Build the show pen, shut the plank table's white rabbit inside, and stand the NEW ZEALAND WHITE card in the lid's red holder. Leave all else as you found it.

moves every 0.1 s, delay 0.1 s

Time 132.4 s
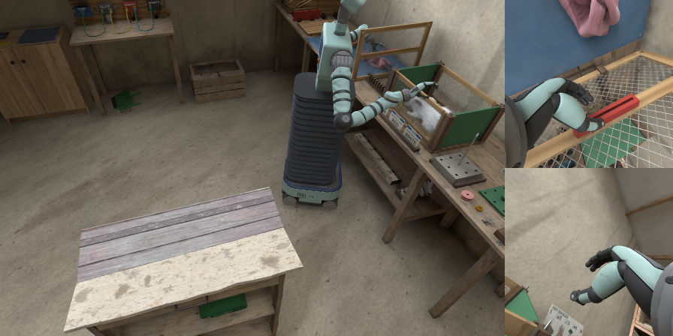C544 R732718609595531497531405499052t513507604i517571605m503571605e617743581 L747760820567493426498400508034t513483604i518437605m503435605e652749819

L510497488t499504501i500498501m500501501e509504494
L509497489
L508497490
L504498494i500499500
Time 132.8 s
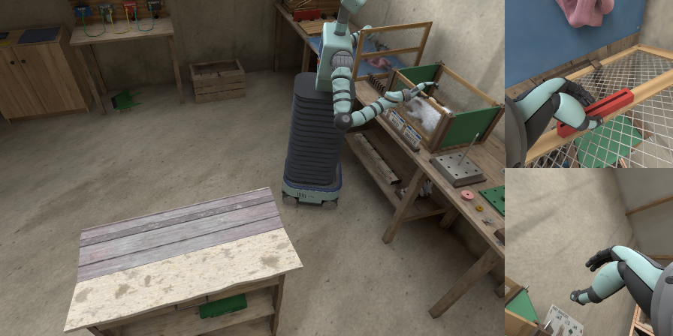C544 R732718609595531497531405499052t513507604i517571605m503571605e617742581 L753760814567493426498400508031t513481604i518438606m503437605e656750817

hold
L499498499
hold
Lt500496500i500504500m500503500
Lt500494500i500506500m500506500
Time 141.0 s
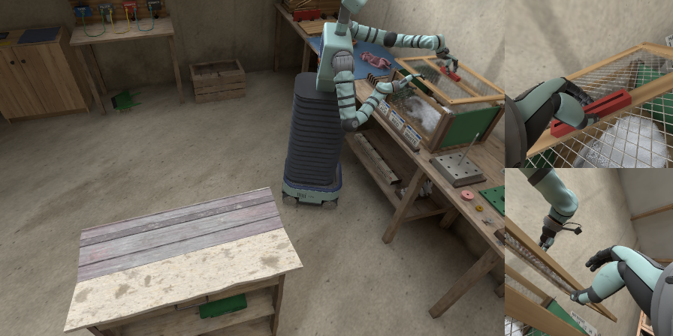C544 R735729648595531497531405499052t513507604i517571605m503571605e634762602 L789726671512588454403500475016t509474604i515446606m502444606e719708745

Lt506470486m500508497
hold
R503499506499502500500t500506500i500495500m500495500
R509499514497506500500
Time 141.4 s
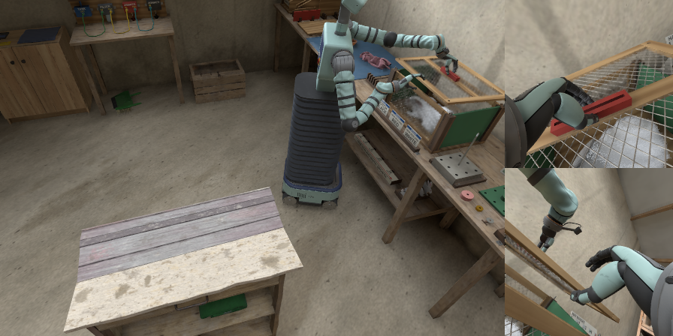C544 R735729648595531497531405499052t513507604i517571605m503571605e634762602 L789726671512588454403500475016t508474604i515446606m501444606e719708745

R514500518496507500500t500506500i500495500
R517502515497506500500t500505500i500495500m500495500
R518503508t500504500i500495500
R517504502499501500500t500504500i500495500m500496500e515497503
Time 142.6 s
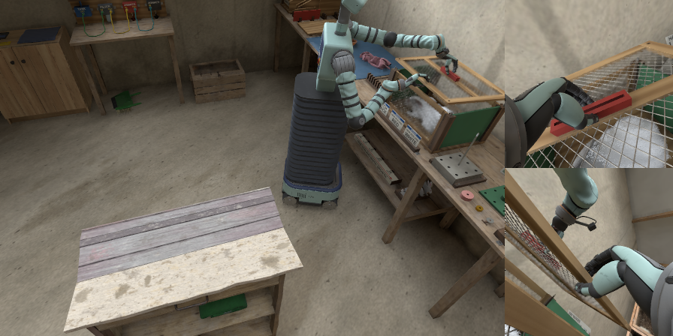C544 R747731653594531486531405501020t513522604i517552605m504555605e646765612 L789726671512588454403500475016t508474604i515446606m501444606e719709745

Rt500504500i500494500m500496500
Rt500504500i500494500m500496500
Rt500499500i500499499m500496500
Rm500496500
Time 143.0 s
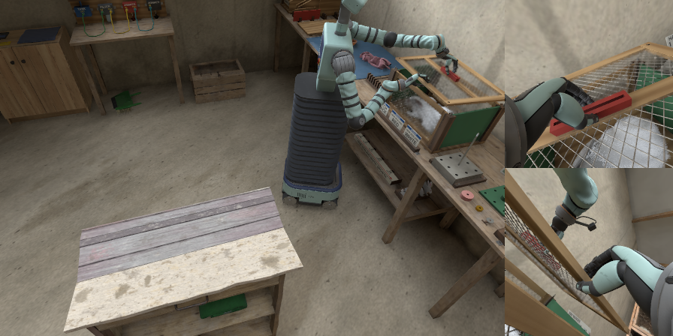C544 R747731653594531486531405501012t513525605i517548606m504550605e646765612 L789726671512588454403500475016t508474604i515446606m501444606e719709745

Ri500500499m500496500
Rm500496500
Rt500502500m499500500
Rt501507498i500498499m500500499
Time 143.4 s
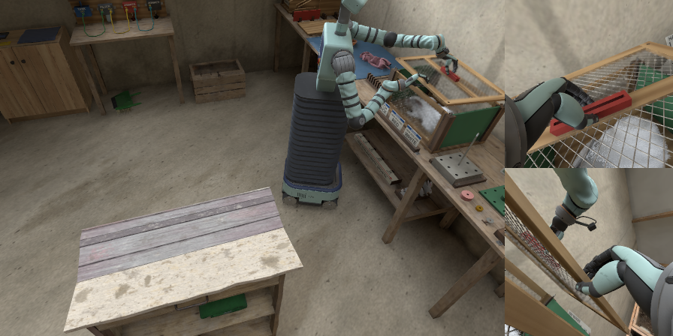C544 R747731653594531486531405501012t513523605i517548605m504547605e646765612 L789726671512588454403500475016t507474604i515446606m501444606e719709745

Rt501511497i500495498m500499498
Rt501512497i500494498m501497498
Rt500510498
Rm500496499
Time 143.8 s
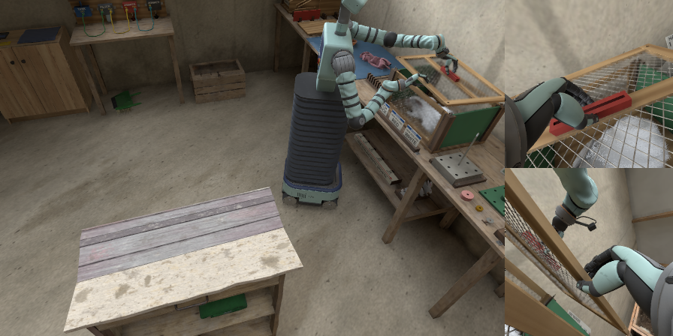C544 R747731653594531486531405501009t513526604i518548605m504548605e646765612 L789726671512588454403500475016t508474604i515446606m501444606e719709745

hold
hold
hold
R500502497501499500500 L498500501500499500500
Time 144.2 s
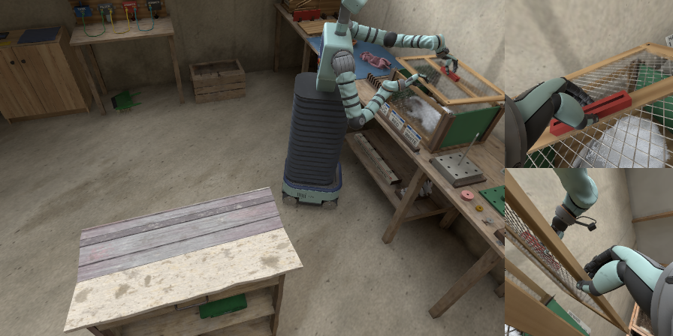C544 R747731653594531486531405501009t513526604i518547605m503547605e646765612 L789726671512588454403500475016t508474604i515446606m501444606e719709745

R501506493501497500500 L498504499501497500500
R503510489501495500500 L499507497502495500500m501507498
R504512487502494500500 L499509496502494500500
R503511489502495501500 L498508497501494500500
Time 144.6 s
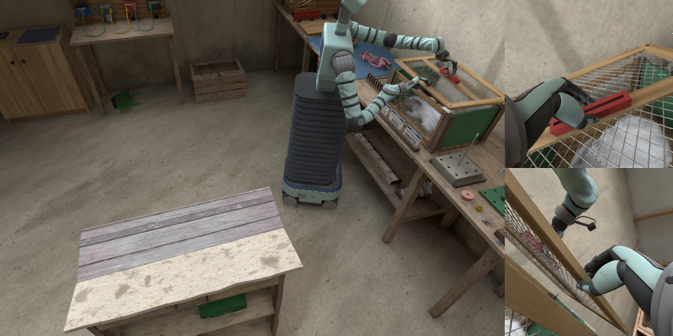C544 R748735650595531492531405501009t513526604i518548605m503547605e644764608 L789730670514589457405501470016t508474604i515446606m501444606e719709743

R502508493501496501500 L498505499501496500500
R500506497 L498504501
R499506500 L498504502500499500500
R499507502 L498505503
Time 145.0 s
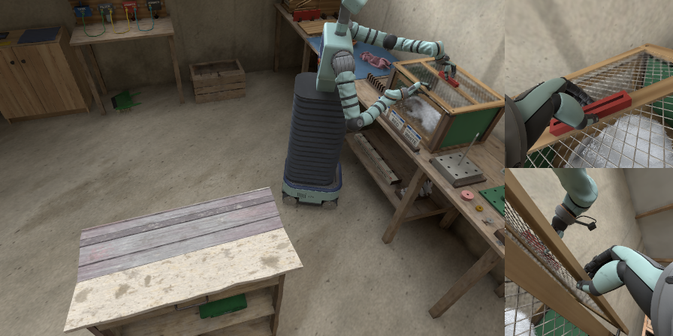C544 R749739647595532497532405501009t513526604i518547605m503547605e641762605 L789734669516590459406501465016t508474604i515446606m501444606e718710740

R499507502 L498505502
R499507501e500500500 L498505501
R498507501 L498505501
R499506501 L498504502
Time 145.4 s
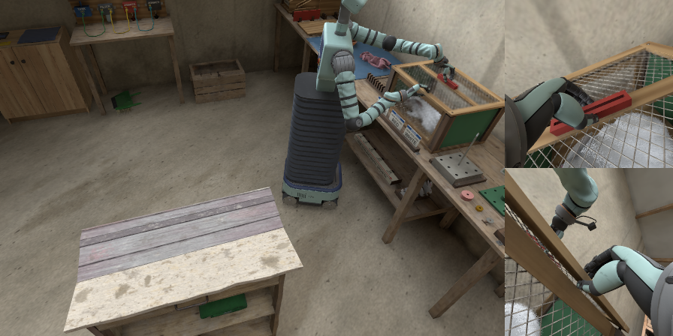C544 R749743647595531497531405501009t513527604i518548605m503548605e640763606 L789738669516590459407501465016t507474604i515446606m501444606e717712740

R499506501t500507498i499492497m501494497 L498503502
R500505501t501505498i499492497 L499502501
R501500501500500500500
R500500501
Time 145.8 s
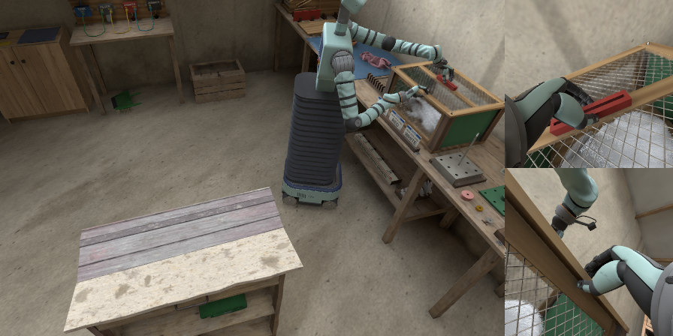C544 R749745647595531497531405501009t513527604i517548605m504548605e640764606 L789739669517590459406501465016t508474604i515446605m501444606e717713740

hold
R499499501500500500500 L499497501
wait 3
R499499501t500507498i500495498m500496498 L499499501t506474489i501521491m501506498
Rt500503499i500498499m500498499 Lt502489497i501508498m500503499
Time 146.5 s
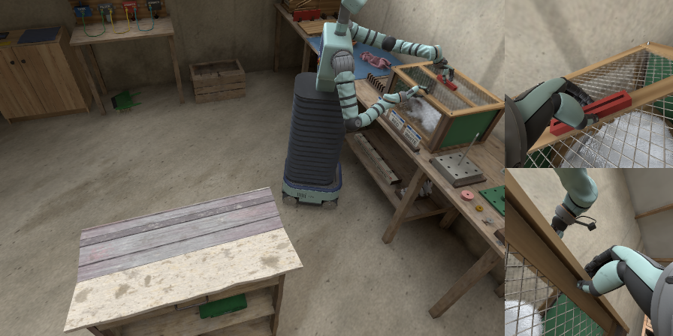C544 R749745647595531497531405501009t513526604i517548605m504548605e640764606 L789739669516590459406501465016t508474604i515446606m501444606e717713740

R499500501t500499500i500501500m500501500 L499500502t500501500i501500500m500499500
Rt500499500i500501500m500501500 L499500502t501501500i502499500
Rt500498500i500501500m500502500 Lt500501500i500498500m500498500
Rt500497500i500502500m500502500 Lt500501500i500498500m500498500
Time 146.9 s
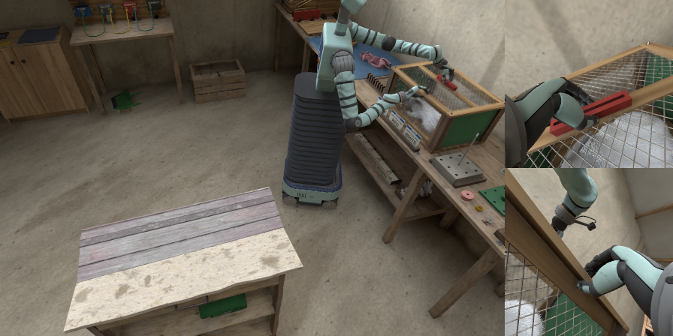C544 R749745647595531497531405501012t513525604i517550605m504550605e640764606 L789739669516590459406501465020t507476604i515445606m501443606e717713740

Rt500495500i500505500m500505500 Lt500504500i500496500m500495500
Rt500497500i500507500m500508500 Lt503509500i501493500m501494500
Ri500506500m500506500 Lt504507500i502495499m502497499
Ri500503500 Lt504504500
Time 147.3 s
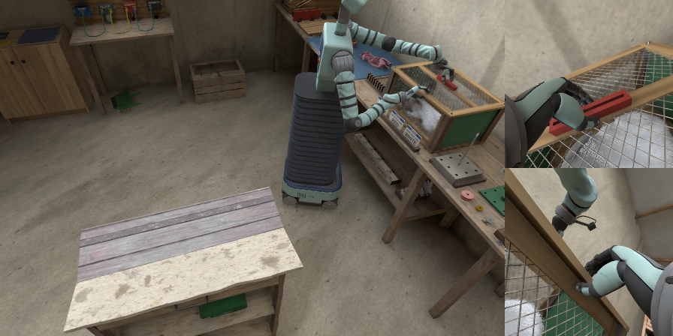C544 R749745647595531497531405501021t513521604i517555605m504555605e640764606 L789739669516590459406501465028t508480604i515440606m501438606e717713740

Li502500500
hold
Lt501500500
L499498501
hold
R498498501
R497498501 L498497502
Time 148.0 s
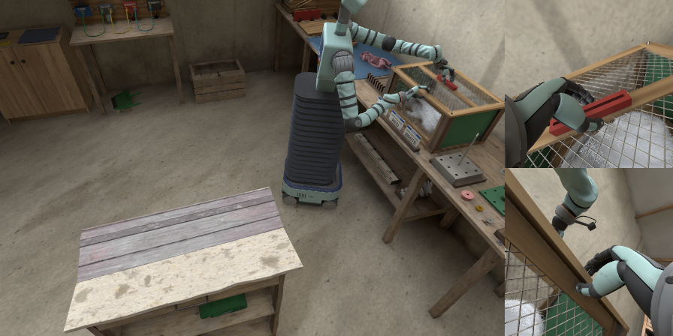C544 R749745647595531497531405501025t513521604i517558605m504558605e640764606 L789739669516590459406501465033t512484604i518438605m503438605e717713740

R488499501 L497491504
R475499502 L496484508
R468499501500499503500 L495480510
R469500498501497507500e477493484 L494479511
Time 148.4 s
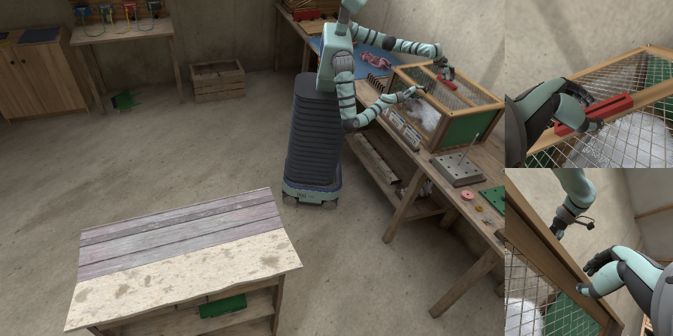C544 R744745647595531497531405501025t513521604i517558605m504558605e635765606 L789736671516590459407501465033t512484604i518438605m503438605e718713742

R478501495502496511500e487487478 L493479513501501499500
R490502494502495514500 L492480514502502498500
R496504493502494516500 L490482517504503498500
R497503493502493517500 L487484521505505497500
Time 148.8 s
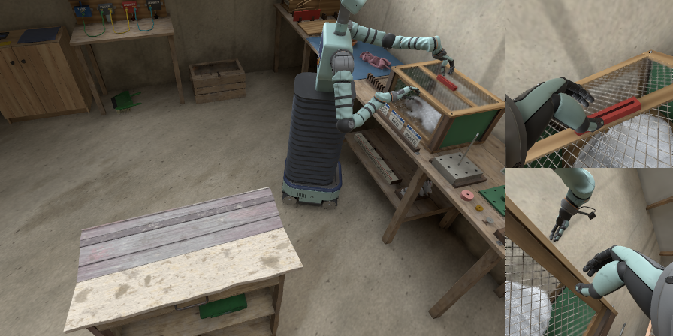C544 R734747645589546503546411500025t513521604i517558605m504558605e628760597 L786727676517590460406503466033t512484604i518438605m503438605e719712747

R496503493502494517500 L485487523506506496500
R496503494503494517500 L483489523507506496500
R496503494503494517500 L483489523508507495500
R496503493502494517500 L484489523508507495500e500498525
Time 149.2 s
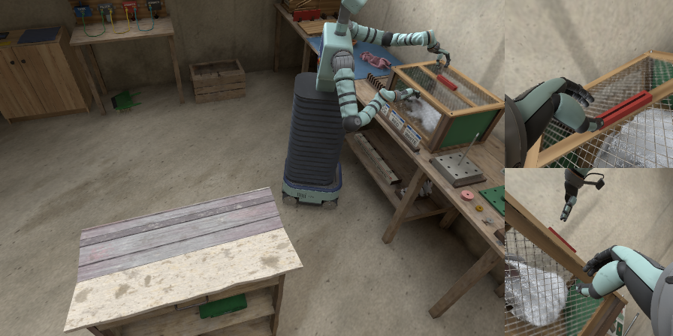C544 R733750642574566513567426503025t513521604i517558605m504558605e631747585 L780722685520592466404511474033t512484604i518438605m503438605e720713757

R497504493502494517500 L484490523508507496500
R497505493503494517500e512456480 L484491523508507496500
R496505493503493517500e512454483 L484490522507506496500
R496504493502493517500e512457487 L484489522507506496500
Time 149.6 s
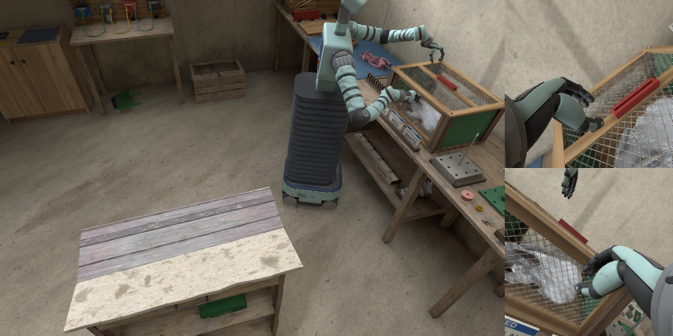C544 R731753639553582522583445507025t513521604i517558605m504558605e635730575 L774718695524594475403521487033t512484604i518438605m503438605e719713769

R497504493502494518500 L483490523508507496500
R497504493502494518500 L483490523508507496500
R499508491502494517500 L484490523507506495500
R502514489503494517500 L484490523507506495500
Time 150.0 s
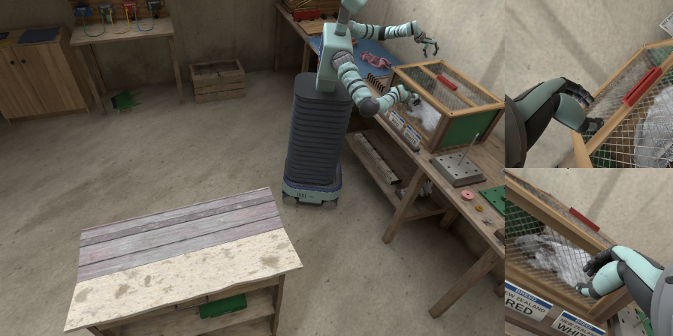C544 R729756636527592530594468514025t513521604i517558605m504558605e640712570 L767714705529594483404529499033t512484604i518438605m503438605e718712779

R508524486503494516500 L484490522507507496500
R515533482502495515500 L484490521507506496500
R517535482501496513500 L487492518506505497500
R515531485501496510500 L490493514505504498500
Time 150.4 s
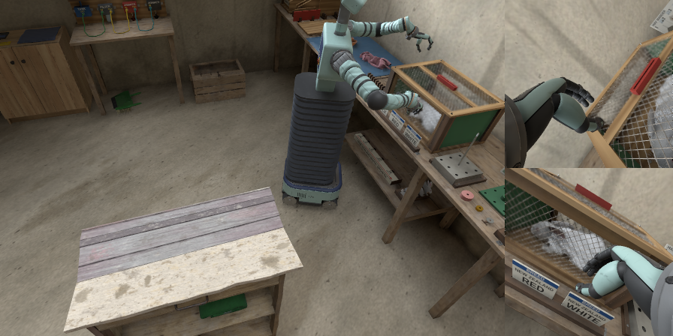C544 R732767629502594535597490521025t513521604i517558605m504558605e649705572 L761710715535593490407536511033t512484604i518438605m503438605e715710789

R508519491501497506500 L493495509503502499500
hold
R498499501
hold
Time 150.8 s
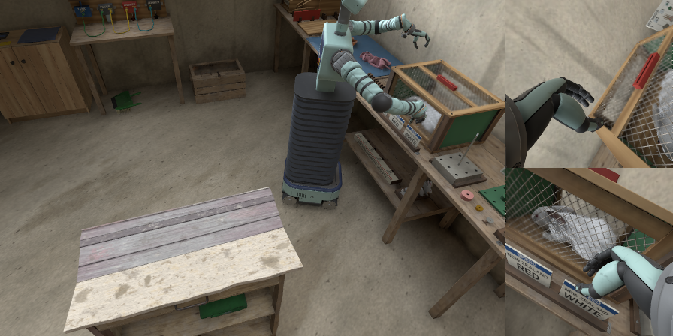C544 R736776624491593537597500525025t513521604i517558605m504558605e654710575 L758708719537593493409537517033t512484604i518438605m503438605e713709793

hold
hold
hold
L500499500
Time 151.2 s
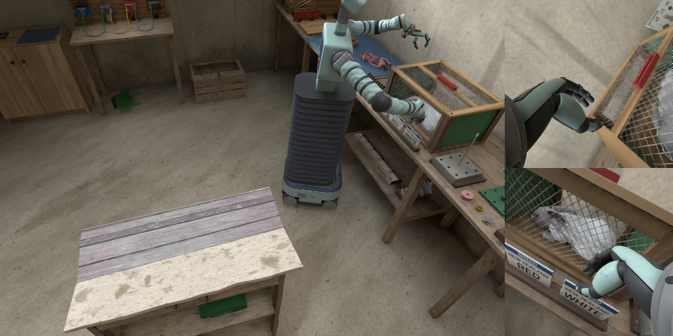C544 R736776624491593536597499525025t513521604i517558605m504558605e654710575 L758708719537593493409537516033t512484604i518438605m503438605e713709793

hold
hold
R500510502499501503500t500501500i500499500m499498500
R500522503499501506500m499499500
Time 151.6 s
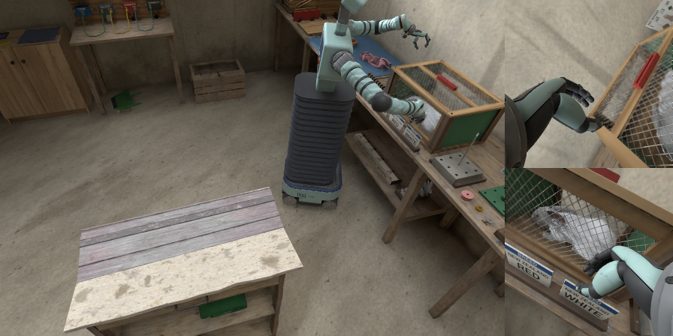C544 R736776624491593536597499525025t513521604i517558605m504558605e654710575 L759708719536593493409537516033t512484604i518438605m503438605e713709793

R500528502499500504500t501506499i500497499m500498499
R499528500499500502500t500500501i501500500m501500500
R498526500t500503500i500498500m500499500
R497523500t500506499i500496500m500497500
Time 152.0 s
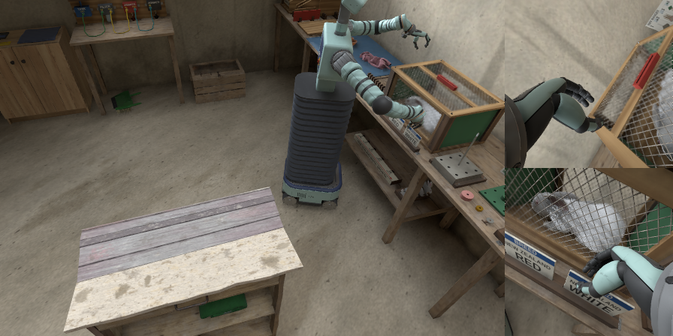C544 R736788625485592535597506525020t513524604i518556605m504557605e658717578 L759709719536593493409537516033t512484604i518438605m503438605e713709793

R497518500t499500500i500501500m499500500
R498513500t500503500i500499500m500499500
R499506501t500497501i500501501
R499501501
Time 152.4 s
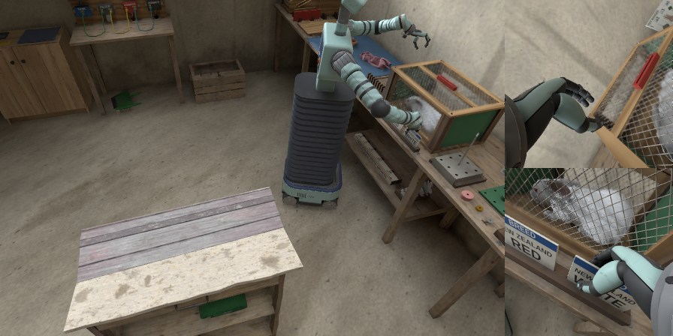C544 R735797625485592535597506524017t513526604i518555605m503556605e658723580 L758708719537593493409537516033t512484604i518438605m503438605e713709793

hold
hold
Rt500503500i500496500m500498501
Rt500506500i500493500m500496501
Rm500495500
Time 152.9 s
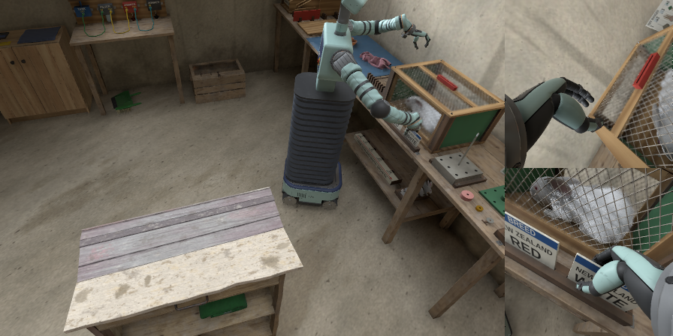C544 R735798625485592535597506524017t513525605i518554606m504555605e658723580 L759709719537593493409537516033t512484604i518438605m503438605e713709793

Rt500505500i500493500m500494500
Rt500505500i500493500m500494500
Rt500505500i500494499m500494500
R499496500t500502500i500497499m500494499
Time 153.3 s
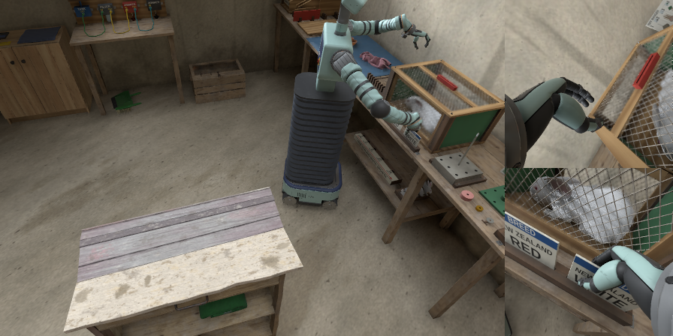C544 R735798625485592535597506524004t513531605i518546606m504548606e658723580 L759709719536593493409537516033t512484604i518438605m503438605e713709793

R500486501t500504499i500495499m500499499
R500473501t501509497i499494498m500499499
R500461501
R499451501t501510497i499493498m500497499
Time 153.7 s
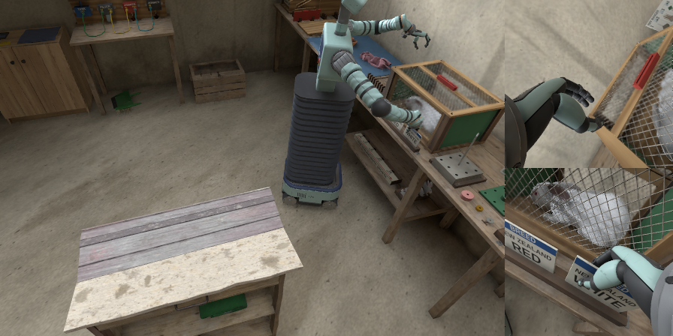C544 R735792625486593535597506524001t513532605i518544606m503546606e658719578 L759709719536593493409537516033t512484604i518438605m503438605e713709793

R499446501t501509497
R499445501
R499444501e496469495
R499444501e498469497
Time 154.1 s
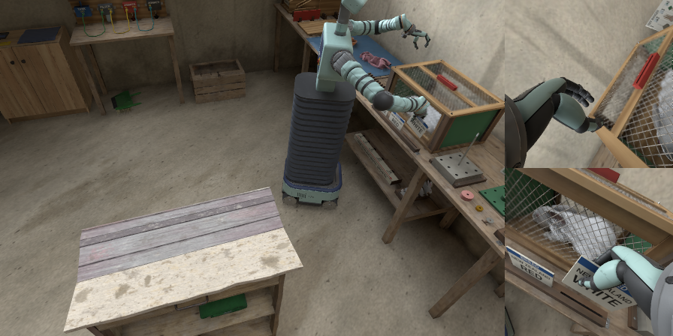C544 R735770625486593535597506524000t512532605i518544606m503546606e655706574 L759708719537593493409537516033t512484604i518438605m503438605e713709793

R499445501
R499445501
R499444501
R499444501
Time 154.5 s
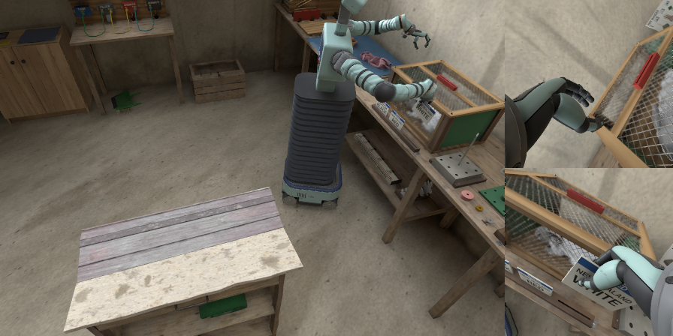C544 R735746625486593535597506524000t512532605i518544606m503545606e653694573 L759709719536593493409537516033t512484604i518438605m503438605e713709793

R502445505
R508449510499500499500
R518462522498500499500
R528476533497500499500
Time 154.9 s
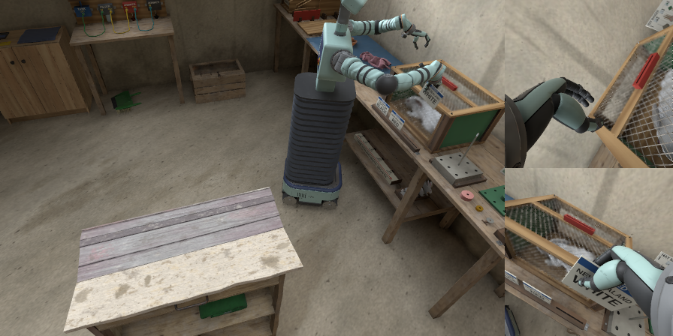C544 R737723626486593534597505524000t512532605i518544606m503545606e654685574 L758708719537593493409537516033t512484604i518438605m503438605e713709793

R534488539496500498500
R535496542496500497500
R535499542496500497500e541499533
R535500541496500497500e539498537 L498498501
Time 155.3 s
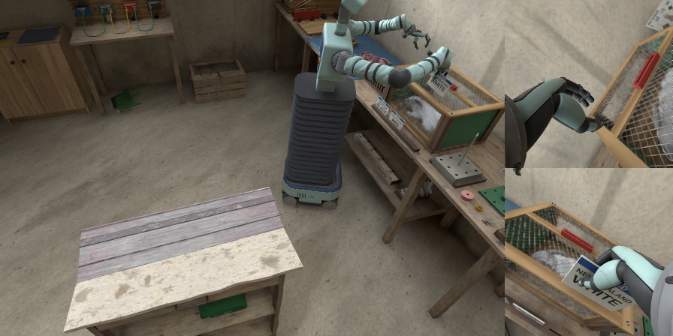C544 R752717642488595529597505524000t512532605i518544606m503545606e672684585 L759709719536593493409537516033t512484604i518438605m503438605e713709793

R534500541496500496500e538499541
R534500542496500496500e534501544
R535500541496500496500e532501549
R536501541496500496500
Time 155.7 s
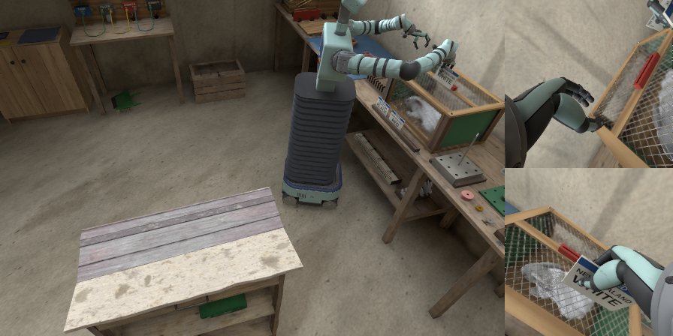C544 R768717659491597524597503524000t512532605i518544606m503545606e688682602 L759709719537593493409537516033t512484604i518438605m503438605e713709793

R535501540496500497500
R532502536496500497500
R520509525
R509515512
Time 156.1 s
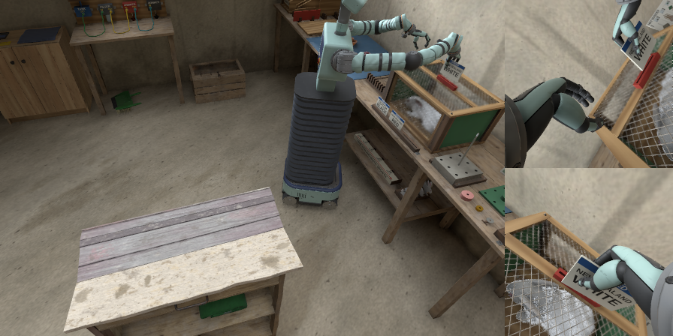C544 R784717676493598518597502525000t512532605i518544606m503545606e699683627 L759709719536593493409537516033t512484604i518438605m503438605e713709793

R502511502500500498500
hold
hold
hold
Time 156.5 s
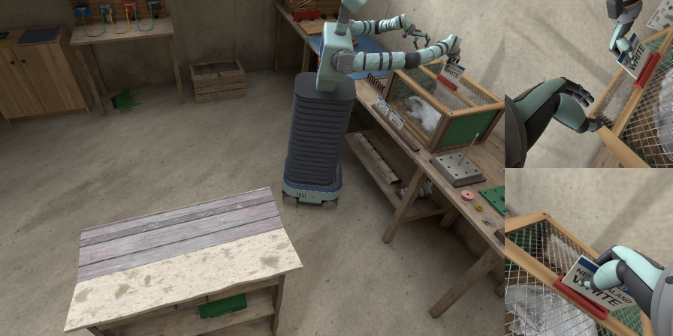C544 R787722679495598517597501525000t512532605i518544606m503545606e701686632 L759709719537593493409537516033t512484604i518438605m503438605e713709793

hold
hold
R498499499
hold
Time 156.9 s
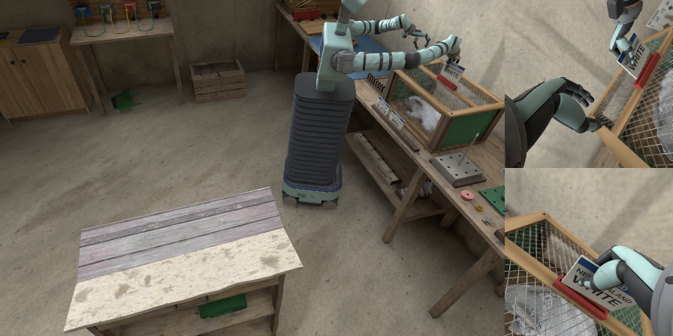C544 R787722679495598517597500525000t512532605i518544606m503545606e701686632 L759709719536593493409537516033t512484604i518438605m503438605e713709793

hold
hold
hold
R497500501495503496500
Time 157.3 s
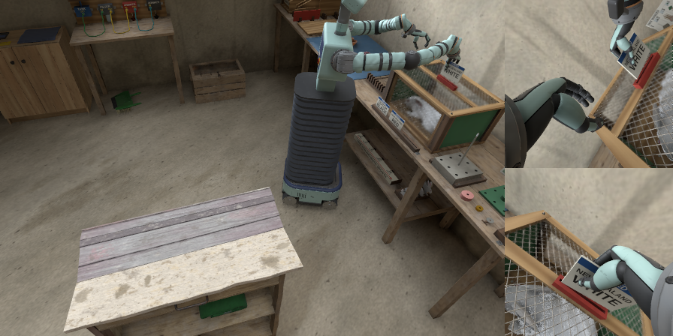C544 R787722679495598517597500525000t512532605i518544606m503545606e701686632 L759709719536593493409537516033t512484604i518438605m503438605e713709793

R497502503491505492500
R497502504491505492500
R496503503492504494500
R497504502495503496500
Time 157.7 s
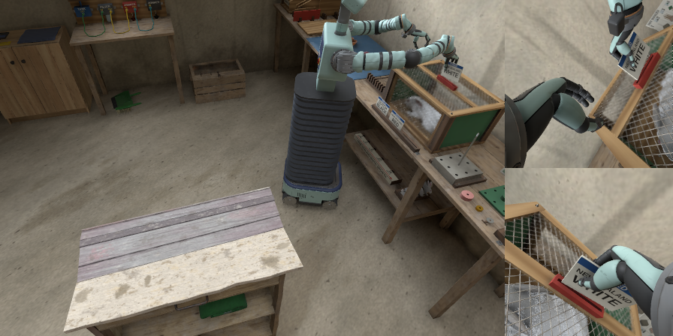C544 R786724680505600505598494519000t512532605i518544606m503545606e700684630 L759709719536593493409537516033t512484604i518438605m503438605e713709793

R498505501499501499500
R498504500505500501500
R498503500509500502500
R499503497512500503500
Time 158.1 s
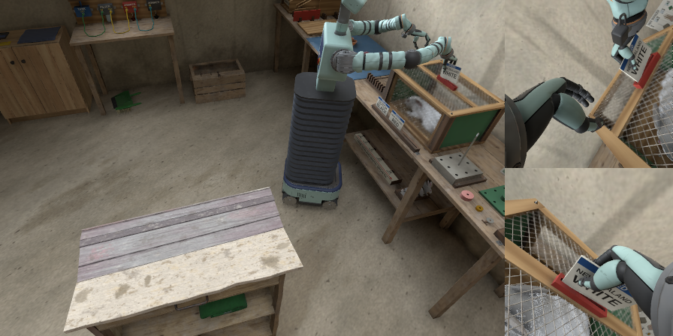C544 R786726681507600507598492517000t512532605i518544606m503545606e700684630 L759709719536593492409537516033t512484604i518438605m503438605e713709793

R499504493513500503500
R499506494509500502500
R499508497504500501500
R499505499
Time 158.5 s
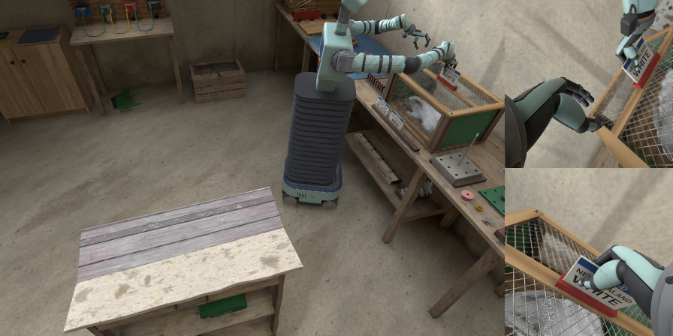C544 R787729680503598522599493516000t512532605i518544606m503545606e700689626 L759709719536593493409537516033t512484604i518438605m503438605e713709793

hold
R498498500
Rt502510497i500494498
hold
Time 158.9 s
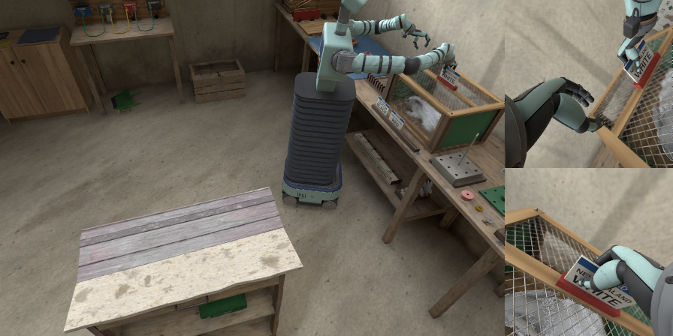C544 R787730680503597522599494516000t512532605i518544606m503545606e700690626 L759709719536593493409537516033t512484604i518438605m503438605e713709793

hold
R498498499
R498498499
hold
R498498499
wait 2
